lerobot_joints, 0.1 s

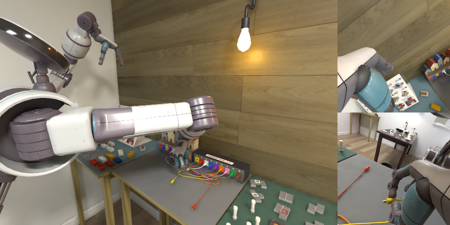R joints 119 32 -118 84 -63 108 46, 637 -254 54, -12 -28 -95, -98 -11 15, 0, tips 21 45 133, 36 65 134, 9 56 78. L joints 140 54 -55 111 92 -115 55, 544 251 647, 0 0 -100, -100 0 0, 119, tips 21 14 152, 30 -130 154, 6 -130 154. Torso joints 462. Base. Camera -18 -770 570, 71 67 -22, 69 -73 -2
{"right_j1.pos": 118.8, "right_j2.pos": 32.5, "right_j3.pos": -117.9, "right_j4.pos": 84.3, "right_j5.pos": -62.9, "right_j6.pos": 108.3, "right_j7.pos": 45.9, "right_grip.pos": 0, "right_thumb_x.pos": 21.5, "right_thumb_y.pos": 44.7, "right_thumb_z.pos": 132.9, "right_index_x.pos": 36.4, "right_index_y.pos": 64.8, "right_index_z.pos": 134.0, "right_middle_x.pos": 8.9, "right_middle_y.pos": 55.9, "right_middle_z.pos": 78.0, "left_j1.pos": 139.5, "left_j2.pos": 53.6, "left_j3.pos": -55.4, "left_j4.pos": 110.7, "left_j5.pos": 91.6, "left_j6.pos": -115.4, "left_j7.pos": 55.2, "left_grip.pos": 100, "left_thumb_x.pos": 21.5, "left_thumb_y.pos": 13.7, "left_thumb_z.pos": 151.9, "left_index_x.pos": 29.9, "left_index_y.pos": -129.6, "left_index_z.pos": 153.6, "left_middle_x.pos": 5.8, "left_middle_y.pos": -130.1, "left_middle_z.pos": 154.5, "t1.pos": 462.3, "forward.pos": 0.0, "left.pos": 0.0, "turn_left.pos": 0.0}

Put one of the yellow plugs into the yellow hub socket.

{"right_j1.pos": 121.8, "right_j2.pos": 26.1, "right_j3.pos": -123.9, "right_j4.pos": 85.2, "right_j5.pos": -72.3, "right_j6.pos": 109.4, "right_j7.pos": 30.0, "right_grip.pos": 0, "right_thumb_x.pos": 28.3, "right_thumb_y.pos": 59.3, "right_thumb_z.pos": 125.1, "right_index_x.pos": 29.6, "right_index_y.pos": 54.8, "right_index_z.pos": 127.3, "right_middle_x.pos": 8.9, "right_middle_y.pos": 55.9, "right_middle_z.pos": 77.9, "left_j1.pos": 139.5, "left_j2.pos": 53.7, "left_j3.pos": -55.4, "left_j4.pos": 110.8, "left_j5.pos": 91.6, "left_j6.pos": -115.3, "left_j7.pos": 55.2, "left_grip.pos": 100, "left_thumb_x.pos": 21.5, "left_thumb_y.pos": 13.7, "left_thumb_z.pos": 151.9, "left_index_x.pos": 29.9, "left_index_y.pos": -129.6, "left_index_z.pos": 153.6, "left_middle_x.pos": 5.8, "left_middle_y.pos": -130.1, "left_middle_z.pos": 154.5, "t1.pos": 462.4, "forward.pos": 0.1, "left.pos": 0.0, "turn_left.pos": 0.0}
